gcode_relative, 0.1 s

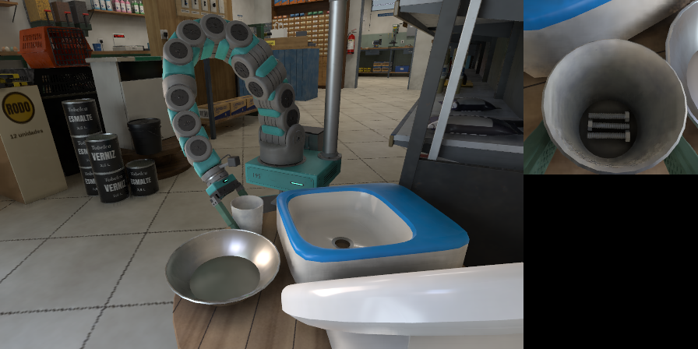R 431 102 367, 4 67 -75, 100 -5 0, 76. Camera 983 490 775, -79 -49 -37, -52 86 -3

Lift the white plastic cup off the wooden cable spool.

G91 G1 X-0.5 Y0.2 Z0.1 A0.0 B0.0 C0.0 S72.1
